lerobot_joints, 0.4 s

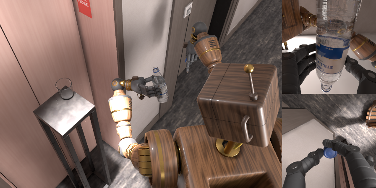R joints 74 -11 33 1 -103 -168, 760 -87 1191, 6 8 -100, -100 2 -6, 26, tips 0 -20 145, 23 -3 143, 0 24 147, -23 87 141. L joints 29 13 79 -51 106 33, 515 135 1281, -37 -87 34, 90 -42 -10, 50, tips 0 37 145, 23 -31 146, 0 -32 146, -23 -32 146. Torso joints 905. Camera -302 346 2295, 60 -9 -79, -12 -99 2
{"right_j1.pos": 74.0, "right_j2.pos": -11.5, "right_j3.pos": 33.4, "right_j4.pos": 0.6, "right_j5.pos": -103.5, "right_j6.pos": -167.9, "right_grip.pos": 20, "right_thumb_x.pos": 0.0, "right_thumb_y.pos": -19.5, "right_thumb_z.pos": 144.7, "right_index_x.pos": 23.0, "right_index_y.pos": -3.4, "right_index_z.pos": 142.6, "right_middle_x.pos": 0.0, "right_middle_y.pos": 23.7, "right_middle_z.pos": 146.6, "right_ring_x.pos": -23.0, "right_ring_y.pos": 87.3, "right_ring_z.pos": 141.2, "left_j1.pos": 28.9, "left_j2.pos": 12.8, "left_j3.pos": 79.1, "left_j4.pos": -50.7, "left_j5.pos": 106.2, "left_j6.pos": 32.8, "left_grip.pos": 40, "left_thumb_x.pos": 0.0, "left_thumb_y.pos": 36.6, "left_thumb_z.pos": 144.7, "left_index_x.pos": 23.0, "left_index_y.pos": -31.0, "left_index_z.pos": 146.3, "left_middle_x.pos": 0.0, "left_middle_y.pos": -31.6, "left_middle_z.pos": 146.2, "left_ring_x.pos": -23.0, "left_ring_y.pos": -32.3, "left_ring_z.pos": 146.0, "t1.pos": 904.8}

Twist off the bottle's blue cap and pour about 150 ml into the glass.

{"right_j1.pos": 73.8, "right_j2.pos": -11.5, "right_j3.pos": 33.8, "right_j4.pos": 0.5, "right_j5.pos": -103.6, "right_j6.pos": -167.9, "right_grip.pos": 8, "right_thumb_x.pos": 0.0, "right_thumb_y.pos": -10.3, "right_thumb_z.pos": 141.6, "right_index_x.pos": 23.0, "right_index_y.pos": -3.0, "right_index_z.pos": 142.9, "right_middle_x.pos": 0.0, "right_middle_y.pos": 6.7, "right_middle_z.pos": 141.0, "right_ring_x.pos": -23.0, "right_ring_y.pos": 87.7, "right_ring_z.pos": 140.9, "left_j1.pos": 29.7, "left_j2.pos": 15.4, "left_j3.pos": 87.9, "left_j4.pos": -29.3, "left_j5.pos": 109.9, "left_j6.pos": 50.8, "left_grip.pos": 29, "left_thumb_x.pos": 0.0, "left_thumb_y.pos": 16.9, "left_thumb_z.pos": 140.5, "left_index_x.pos": 23.0, "left_index_y.pos": -20.9, "left_index_z.pos": 144.3, "left_middle_x.pos": 0.0, "left_middle_y.pos": -19.8, "left_middle_z.pos": 143.5, "left_ring_x.pos": -23.0, "left_ring_y.pos": -22.2, "left_ring_z.pos": 143.7, "t1.pos": 904.9}
